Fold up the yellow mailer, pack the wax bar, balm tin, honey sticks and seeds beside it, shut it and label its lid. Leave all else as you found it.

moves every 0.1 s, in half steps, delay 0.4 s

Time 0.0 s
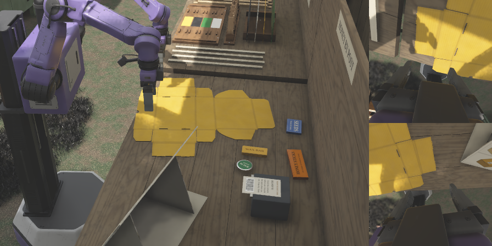C534 R470697577500600500497500400094e397628616 L473719696500600500497500400094e413639749

hold
R500496500 L500496500
R500488500e500490500 L500488500e500490500
R500476500e500476500 L500476500e500476500
R500464500e500462500 L500464500e500462500
R500452500e500452500 L500452500e500452500
R500440500e498446499 L500440500e497444500
R500434500e497442498 L500434500e496440499
R500432500e497442498 L498432499e496440499
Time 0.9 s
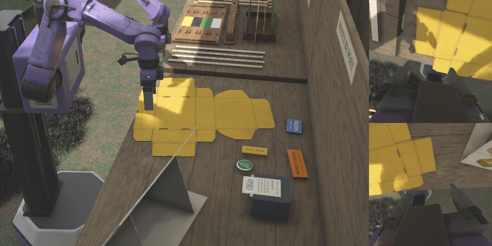C534 R470694577500600500498500400094e397626616 L473717696500600500497500400094e413636749

R498440499e498444499 L498440499e498442499
R500442500e500444500 L500442500e500444500
R500444500e500444500 L500444500e500444500
R500446500e500444500 L500446500e502444501
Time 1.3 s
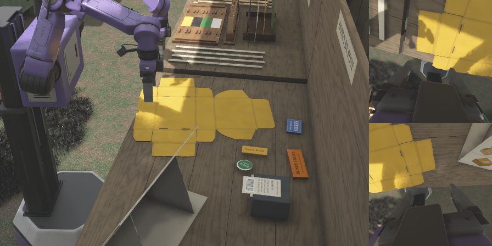C534 R470685577500600500498500400094e397617616 L473708696500600500497500400094e413628749

R500444500e500444500 L500444500e500444500
R499446502e500444500 L500446500e502444501
R500444500e500444500 L500444500e500444500
R500446500e500444500 L500446500e500444500
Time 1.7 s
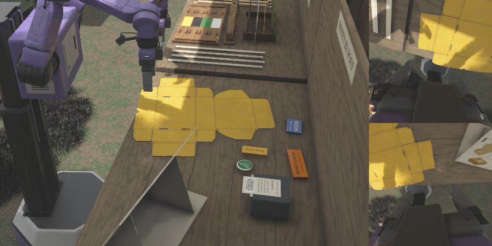C534 R470676577500600500498500400094e396608616 L473698696500600500497500400094e412619749

R500444500e500444500 L500444500e500444500
R500444500e500444500 L500444500e500444500
R500444500e500444500 L500444500e500444500
R498444499e500444500 L500444500e500444500
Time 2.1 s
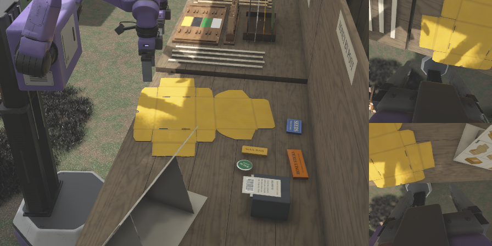C534 R470667577500600500498500400094e396599616 L473690696500600500497500400094e413610749

R498444499e500444500 L500444500e500444500
R500446500e500444503 L500446500e500444500
R500444500e500444500 L500444500e500444500
R500446500e502444501 L500446500e500444500
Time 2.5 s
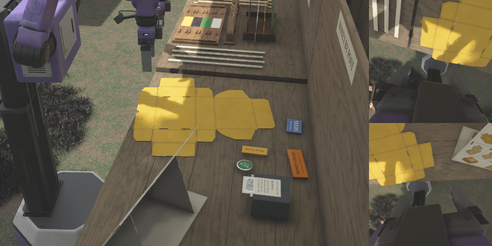C534 R470658577500600500498500400094e396590616 L473681696500600500497500400094e413601749

R500452500e502444501 L500452500e503446502
R500462500e503452502 L498462499e504454501
Re503468502
hold
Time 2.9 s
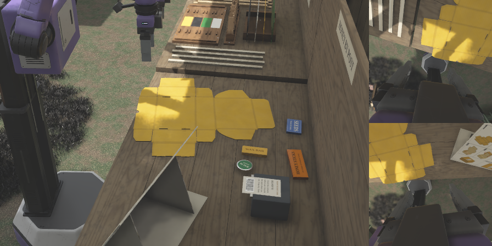C534 R470649577500600500498500400094e397582616 L473672696500600500497500400094e413592749

hold
hold
hold
hold
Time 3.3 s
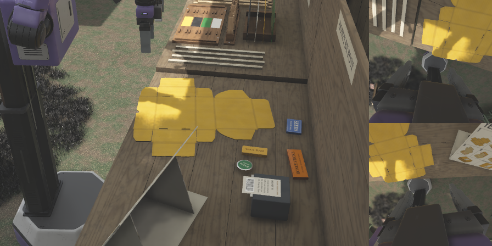C534 R470644577500600500497500400094e397576616 L473667696500600500497500400094e413586749

Re491492481
Re485486466
R500498500e483486463 L500498500
L500498500
hold
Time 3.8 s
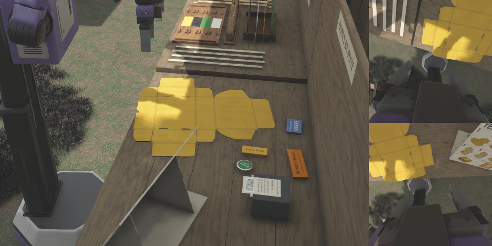C534 R470644577500600500498500400094e397575616 L473666696500600500497500400094e413586749

hold
hold
hold
hold
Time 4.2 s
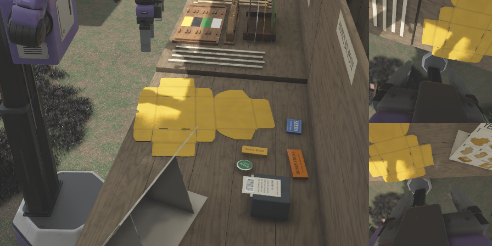C534 R470644577500600500497500400094e395574611 L473666696500600500497500400094e413586749

hold
B503500497
B512500484
B525499468
R508504496 B533499457
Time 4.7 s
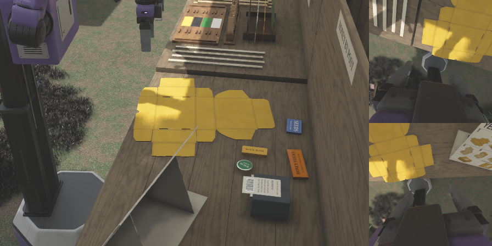C534 R470644577500600500498500400094e395573611 L473666696500600500497500400094e413586749

L513506492 B531499461
B520500476
hold
L481490509
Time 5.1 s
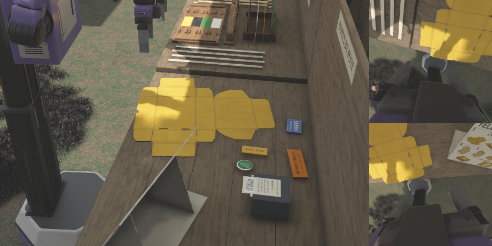C534 R470643571501600500491500400094e400573607 L481666689501600500491500400094e429586744

R476488512
hold
L507504498
hold
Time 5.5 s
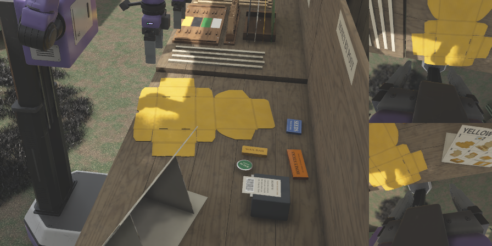C534 R476645561499600501485500401094e403573605 L493667679499600501485500401094e438586740

hold
hold
hold
hold
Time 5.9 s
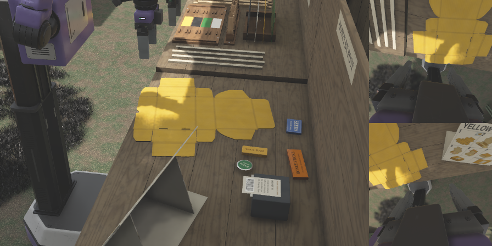C534 R473643563500600500485500401094e402573605 L491666680500600500485500401094e437586740

hold
hold
hold
hold
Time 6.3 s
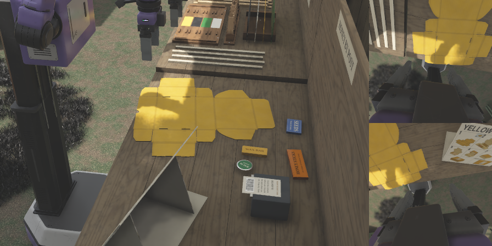C534 R473643563500600500485500401094e402573605 L490666681500600500485500401094e437586740

R496506499499502502500
R494526495498504506500e507502490
R492554491493506512500e515504479
R488584486490510520500e525506466
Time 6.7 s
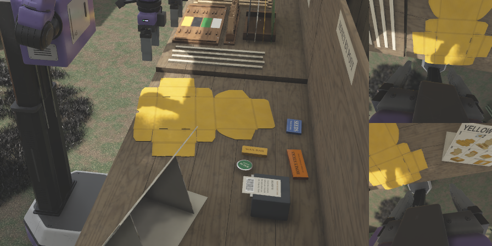C534 R474644563500600500485500401094e402573605 L491666680500600500485500401094e437586740

R481612486487510525500e535510456
R475636487483510527500e545514446
R469654492478506526500e551520438
R467666501476500522500e555528429
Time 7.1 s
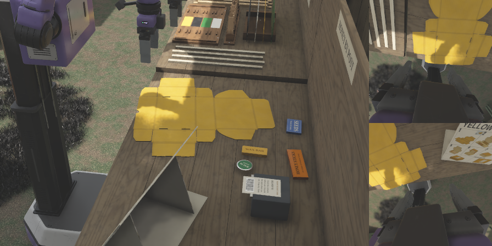C534 R473648562496600498483498401094e404574603 L491666680500600500485500401094e437586740

R468672513478494516500e557534423
R472674531484488508500e555542419
R476668552491484498500e555548416
R481660576501480488500e549554417
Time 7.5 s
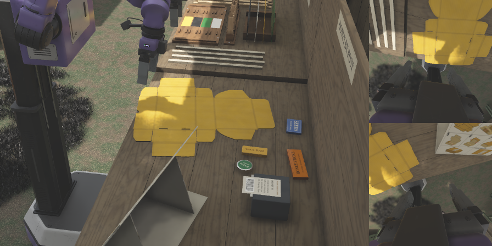C534 R469670560481598489479485403094e412577594 L491666680500600500485500401094e437586740

R486644596511478481500e542556419
R489626616521478478500e537558423
R490602627529482477500e531558428
R490580627535486476500e523554435
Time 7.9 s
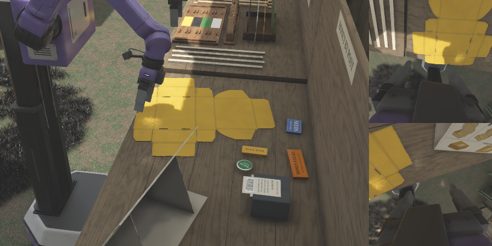C534 R464697565477595479486476404094e421584581 L491666680500600500485500401094e437586740

R491558620535488479500e517548443
R490540604533492482500e510540453
R493524584527494487500e506532465
R494512555519496491500e503520475
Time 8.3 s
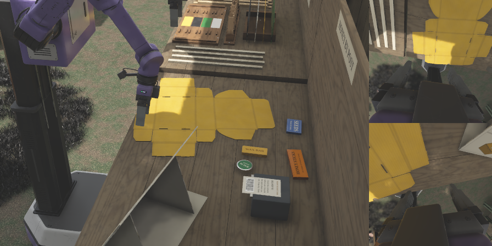C534 R462717582489599487495487401094e427593570 L491666680500600500485500401094e437586740

R497504530e501510486
Re500504493
hold
hold
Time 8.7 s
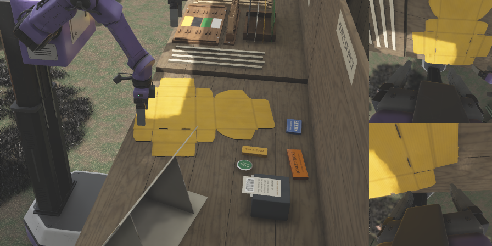C534 R461724598498600504499504400094e429599564 L491666680500600500485500401094e437586740

hold
L499530484498520496500
L498558469498542493500
L499584454496560489500
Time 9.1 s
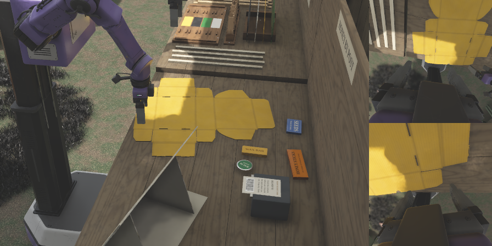C534 R461724601500600507499507400094e429599563 L491666680500600500485500401094e437586740

L500592450496566489500e552544494
L499596447494568488500
L498596449493568490497
L496596448490570490500
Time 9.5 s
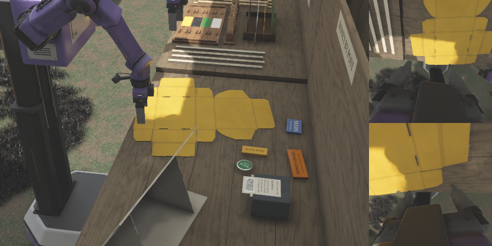C534 R461724601500600507499507400094e429599563 L491673677503600499469500405094e441589739

L496596448490570490500
L498598446489570492500e553570489
L498598446489568492500e551576488
L499598447488568493500
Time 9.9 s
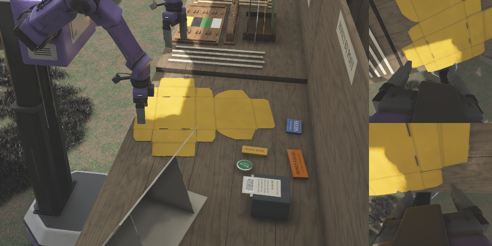C534 R461724601500600507499507400094e429599563 L491688669507600494436500423091e450597738

L498596449488568493500
L498596449486568495500
L498594449486568495500
L499584454488560496500
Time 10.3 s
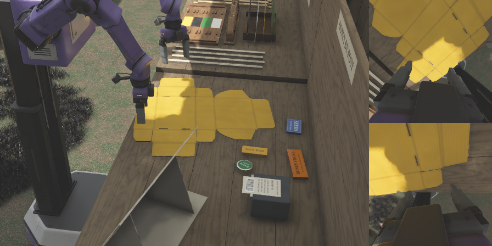C534 R461724601500600507499507400094e429599563 L490704660507599486412499452091e458608735

L500572463490550497500e524576488
L499548474492532497500e515554494
L500526487496518499500
hold
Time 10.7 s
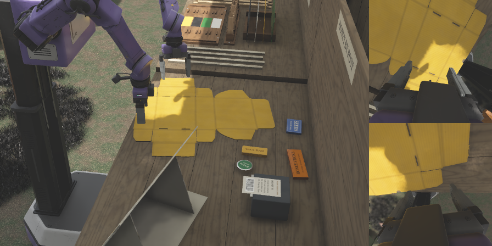C534 R461724601500600507499507400094e429599563 L490718652502597477401499486091e464621732

hold
hold
hold
hold
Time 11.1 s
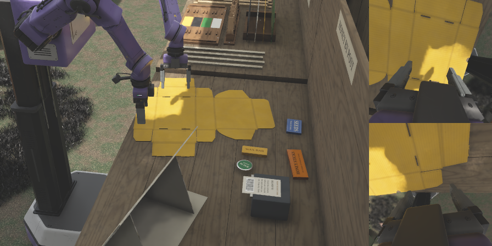C534 R461724601500600507499507400094e429599563 L490724649500597474400500501091e466628731

L498500499e497464478
Le493436452
Le487418433
L502498501e482416424
Le478424422
Le475434422
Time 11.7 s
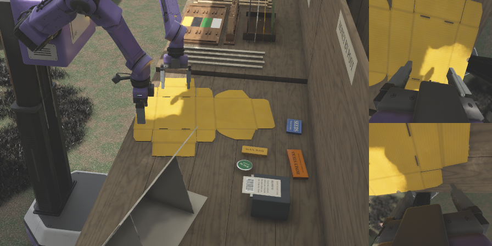C534 R461724601500600507499507400094e429599563 L490724649499597474400499501091e466624728

Le474446424
Le474454428
Le473462433
Le473468435
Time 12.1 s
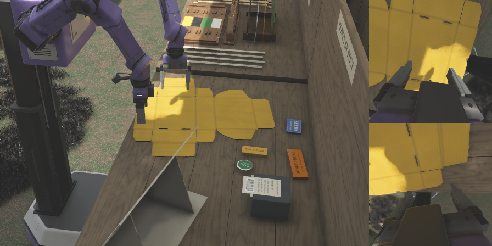C534 R461724601500600507499507400094e429599563 L490724649499597474400499501091e463612716

Le474474438
hold
L502500501e485490469
hold
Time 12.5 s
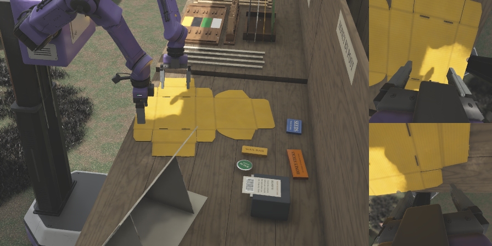C534 R461724601500600507499507400094e429599563 L490724649499597474400499501091e459606705

hold
hold
hold
hold
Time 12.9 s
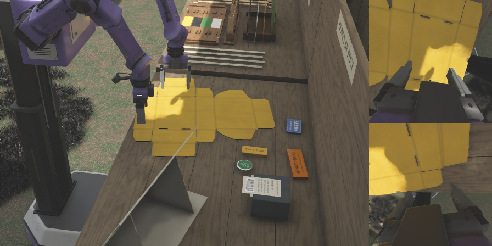C534 R461724601500600507499507400094e429599563 L490724649499597474400500501091e456603700

R499540502 L499538502
R499576502501500498497 L499574502
R499596502e559556541 L499596502
R500592503e555556540 L500592503
R500574503 L500574503
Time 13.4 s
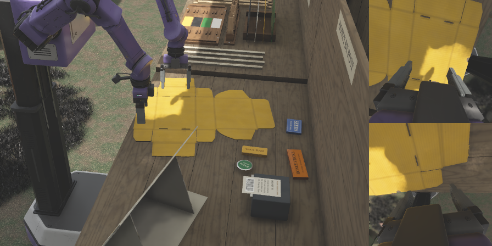C534 R461724601500600507499507400094e430600563 L490724649499597474400500501091e456604699

R499554502 L499556502
R497532500 L497540500
L497530500
L500522500
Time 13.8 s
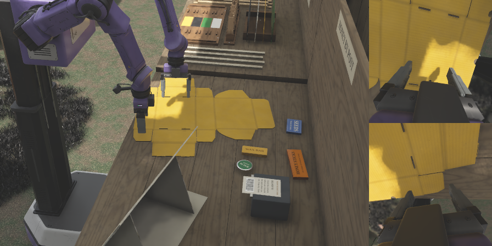C534 R461738601500600507499507400091e438608570 L490738649499597474400499501091e461615697

L500520500
L500518500
R500500500 L500518500
hold
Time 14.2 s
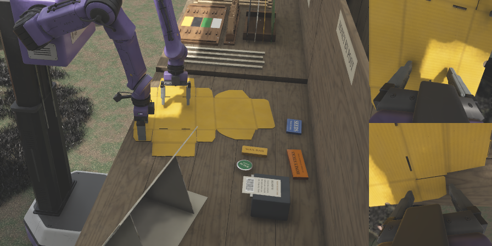C534 R460744601500600507499507400091e441611572 L490745650499597474400500501091e463619696

L499514502
L499514502500500500500
hold
hold
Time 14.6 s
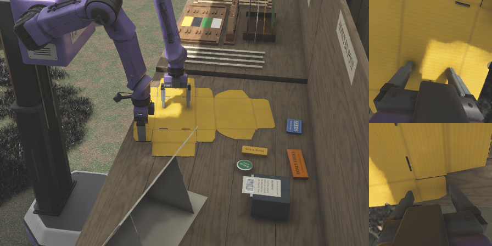C534 R460743601501600507499507400091e441611572 L490746650500597474400500501090e463621696

hold
hold
hold
R504500501
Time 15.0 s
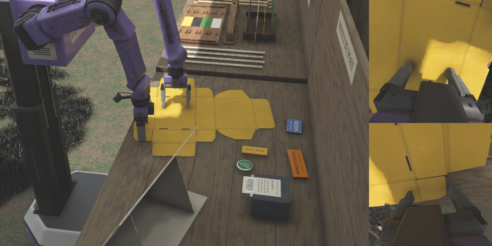C534 R460744601501600507499507400091e441611572 L490746650500597474400500501090e463621696

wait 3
R504512501 L500518500
R504520501499500502500 L500522500
R504524501
R503522502
R504516508
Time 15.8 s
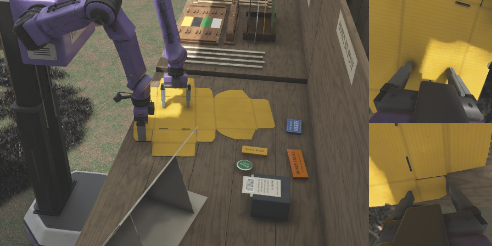C534 R461744601501600507499507400091e441611572 L490746650500597474400500501090e463621696

R503508512
R504504515
R504502515
hold
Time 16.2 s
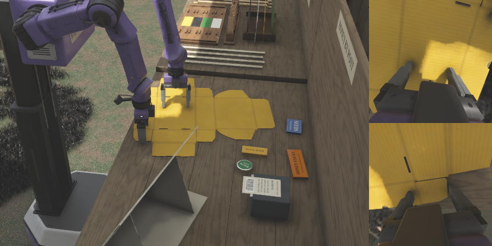C534 R461747602500600507499507400091e443614574 L490746650500597474400500501090e463621696

R504498511503500500497
R504488511507500500500
R503472512512500501500
R504452518514500501500
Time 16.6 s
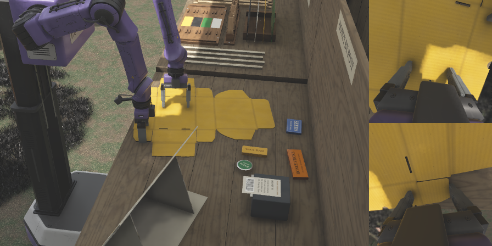C534 R461747603500600505499505400093e443614576 L490746650500597475400500501090e463621696

R504442518520500500500
R505460504523500499500
R505488486526500499500e451532384
R504522481522500501500e469554407
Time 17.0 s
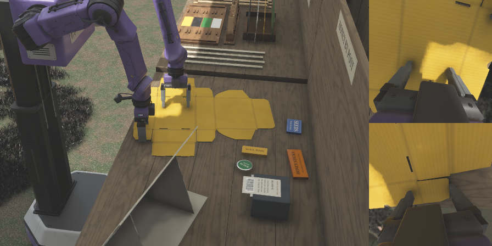C534 R460744603500600509499509400092e441612572 L490746650500597475400500501090e463621696

R504542485516500502500e486558438
R503538500513500500500
R506518512513500500500 L500522500
R503486520513500500500
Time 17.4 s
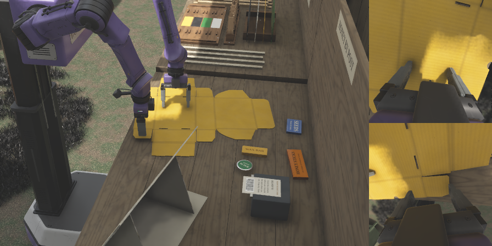C534 R461740603500598520499520402090e435614557 L490746650500597474400500501090e463621696

R505460524513500500500
R504446535
R504442548507500500500
R506444566
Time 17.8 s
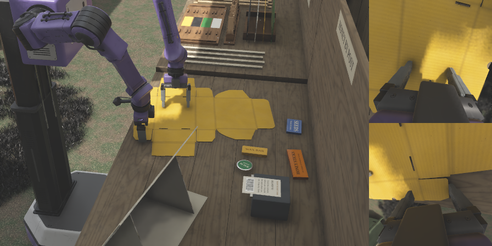C534 R461743603500596526499526404092e434620552 L490746650500597475400500501090e463621696

R507450585504500501507e511470536
R505464601e521484543
R505484611e530498550
R506514614e542518558
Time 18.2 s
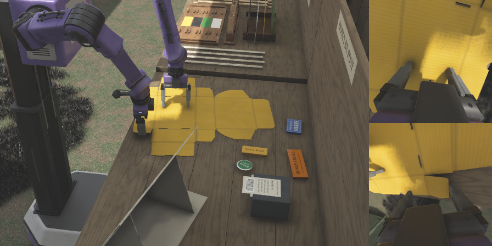C534 R460734607501596527498527404093e431613553 L490746650500597475400500501090e463621696

R505542611517496500500e551536565 L500522497
R510504500499500502500e500500500 L507506500499500502500
R509504467e488498479 L507506500502500501500
R510500450500502500500e483498463
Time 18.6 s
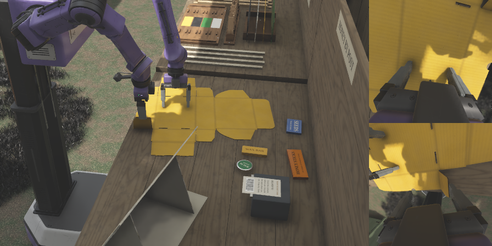C534 R461726620501597523497523403090e435606564 L490746650500597475400500502090e463621696

Re493506475
L506506499
R504504505
hold
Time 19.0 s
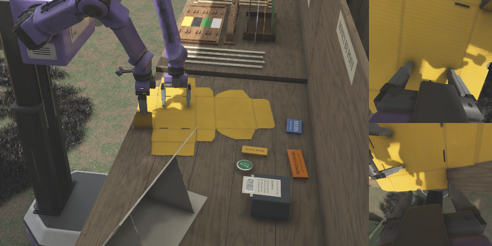C534 R462726620500598521497521402090e435605567 L490746650500597475400500502091e463621696

hold
R500498487506498499500 L502518504499502502500
R496494475506498499500 L502526507497502500500
R496502455508498499500 L502528507
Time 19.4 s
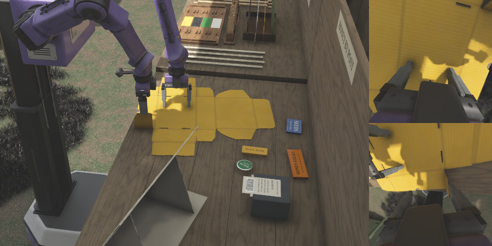C534 R462726621501598522497522403090e435605565 L491746650500597475400500502090e463621695

R499518437510500500500
R502542430510500500500
R504558431509500502500
R503566452507500500500
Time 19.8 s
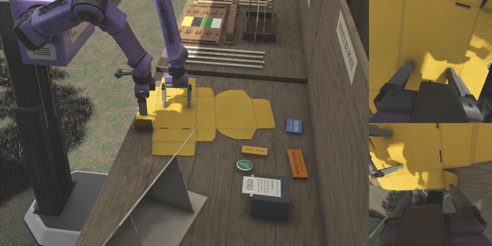C534 R461725617501597525498525403090e432606561 L491746650500596474400500502090e464622697

R504562478
R505540514504500501500
R506512542504500501500e520512517
R507478565504500501500
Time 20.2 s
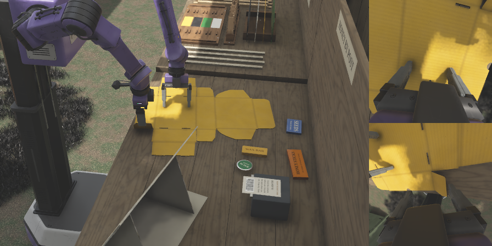C534 R460732607501595530498530405090e429614550 L491746650500596474400500502090e464622697

R509454579
R509454586
R509470592
R508498590
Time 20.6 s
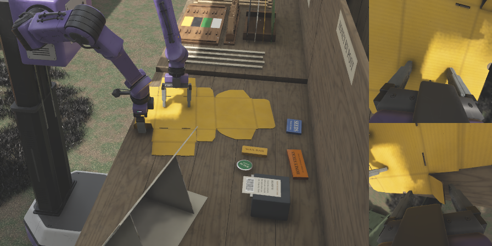C534 R460736611501595532498532405090e432617552 L491746650500596474400500502090e464622697

R507520588
R509540579
R507552568
R508558550e536536566
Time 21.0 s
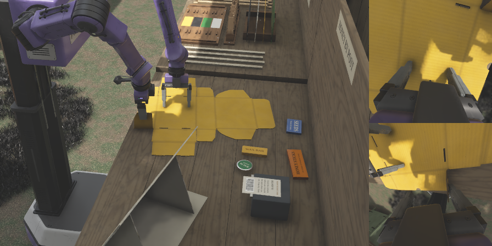C534 R461730624501594533498533406090e436611562 L491746650500596474400500502090e464622697

R507550535e526532549
R506502515e502500507
R510450497500500500500e479470467
R533422475496500499500
